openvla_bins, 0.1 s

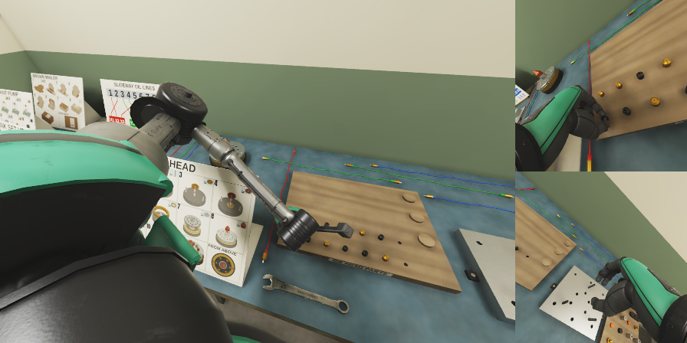R 629 90 263, 2 75 67, 24 -65 72, 31, tips 15 23 124, 24 70 125, 6 70 125, -10 40 66, -21 39 60. L 101 187 573, 2 74 67, -5 67 -74, 2, tips 15 -34 124, 16 -58 126, 6 -44 72, -10 -40 64, -21 -39 58. Base. Head 43 40. Camera 558, -2 -75 -66

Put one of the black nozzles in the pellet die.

128 128 128 128 128 128 83 128 128 128 128 128 128 128 128 128 128 128 128 128 128 128 128 124 125 128 128 128 1 128 128 128 128 127 129 128 128 127 128 128 127 128 128 128 128 128 128 128 128
